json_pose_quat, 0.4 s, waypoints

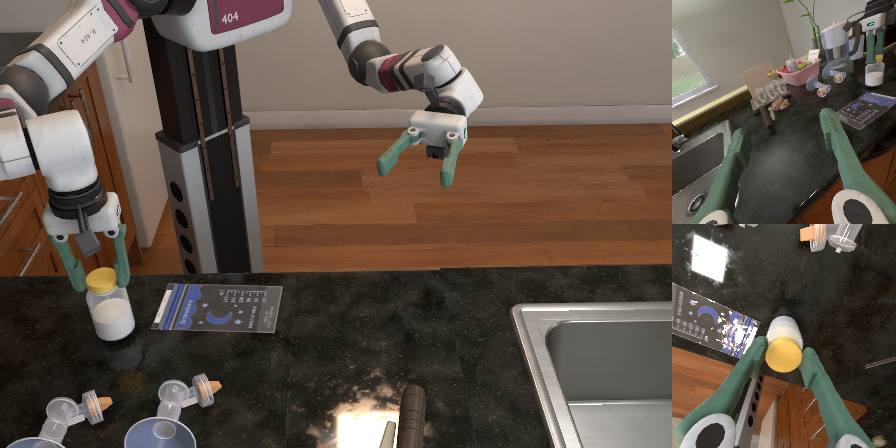R 396 -516 1025, 0 -1 -100, -61 -79 1, 40. L 604 -97 1096, 32 -93 -16, -95 -31 -9, 85. Camera 1118 -774 1616, -57 57 -59, 71 70 -1
{"right": {"position": [0.396, -0.516, 1.025], "rotation": [0.003, 0.947, -0.322, 0.000], "gripper": 0.040}, "left": {"position": [0.604, -0.097, 1.096], "rotation": [0.354, 0.599, -0.469, 0.544], "gripper": 0.085}}

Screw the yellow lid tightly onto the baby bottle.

{"right": {"position": [0.397, -0.515, 1.014], "rotation": [0.003, 0.946, -0.323, 0.000], "gripper": 0.035}}
